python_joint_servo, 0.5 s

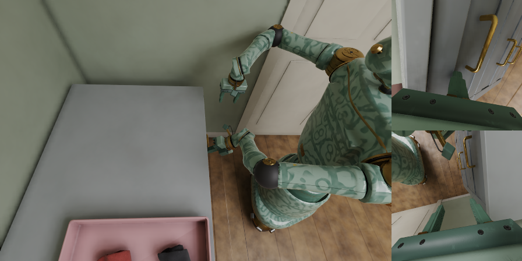R joints 94 45 -85 107 114 -107 -2, 510 -200 864, 6 0 -100, 99 15 6, 60. L joints 87 0 -124 81 50 -88 59, 581 11 704, 77 11 -63, -63 -9 -77, 0. Torso joints 231. Base. Camera 628 476 1590, 2 -55 -84, -99 -12 6
right.servo_j([1.640, 0.786, -1.492, 1.876, 1.998, -1.872, -0.040])
right.gripper.move(0.060)
left.servo_j([1.519, 0.004, -2.173, 1.420, 0.873, -1.541, 1.031])
left.gripper.move(0.000)
torso.move(0.231)
base.move(0.000, 0.000, 0.000)

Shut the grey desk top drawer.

right.servo_j([1.639, 0.784, -1.492, 1.873, 1.998, -1.872, -0.042])
left.servo_j([1.516, 0.006, -2.169, 1.418, 0.869, -1.542, 1.028])
